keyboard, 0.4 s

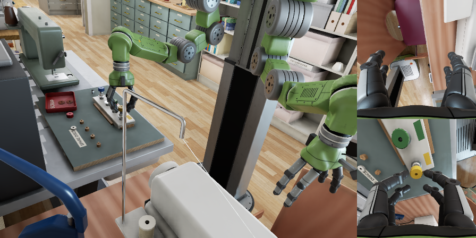R -162 519 898, 4 99 -13, 96 0 29, 30, tips 18 -23 147, 18 23 147, -18 23 147, -18 -22 146. L 366 444 458, 0 100 0, -93 0 -38, 126, tips 18 74 147, 18 -74 147, -18 -74 147, -18 74 147. Base. Camera 625, 6 52 85, 99 -12 0

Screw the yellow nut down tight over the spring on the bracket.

R> d10 w10 q49 x1
